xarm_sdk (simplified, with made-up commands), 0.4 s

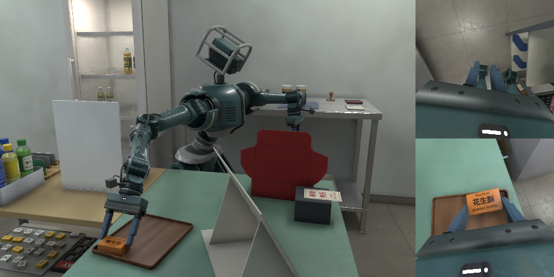R 290 -895 35, 19 -61 -77, -95 -31 1, 73. L 361 187 88, 15 0 -99, 0 -100 0, 25. Base. Camera 1018 -1452 559, -57 78 -26, 81 59 -1
right.set_servo_cartesian([290.4, -895.2, 35.4, 179.0, -39.8, -71.2])
right.set_gripper_position(562)
left.set_servo_cartesian([361.2, 187.4, 88.1, 179.9, -8.8, -0.2])
left.set_gripper_position(193)
base.move(0.0, 0.0, 0.0)

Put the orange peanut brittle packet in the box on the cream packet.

right.set_servo_cartesian([296.8, -883.6, 94.7, 179.2, -39.3, -70.8])
right.set_gripper_position(532)
left.set_servo_cartesian([361.4, 187.3, 88.2, 179.9, -8.9, -0.2])
